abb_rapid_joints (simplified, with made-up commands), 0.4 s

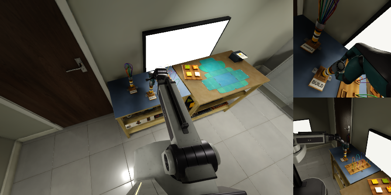R joints -4 85 10 7 -49 -11, 643 77 182, 0 1 -100, 98 22 0, 14, tips 13 20 122, 17 66 123, 7 32 70, -8 29 64, -17 31 56. Torso joints 705. Base. Camera 25 166 892, 55 -4 -84, -8 -100 0
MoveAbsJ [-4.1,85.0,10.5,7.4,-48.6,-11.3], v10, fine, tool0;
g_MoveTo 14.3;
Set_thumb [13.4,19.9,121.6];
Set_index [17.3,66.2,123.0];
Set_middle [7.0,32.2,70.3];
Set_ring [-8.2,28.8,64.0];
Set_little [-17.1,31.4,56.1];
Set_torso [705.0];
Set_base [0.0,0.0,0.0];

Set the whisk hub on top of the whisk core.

MoveAbsJ [-3.0,85.5,18.9,12.0,-51.6,-20.1], v100, fine, tool0;
g_MoveTo 0.3;
Set_thumb [12.6,19.9,121.7];
Set_index [18.0,66.2,122.9];
Set_middle [6.9,32.2,70.8];
Set_ring [-8.2,27.8,64.0];
Set_little [-17.1,31.4,55.1];
Set_base [0.0,-0.1,0.0];
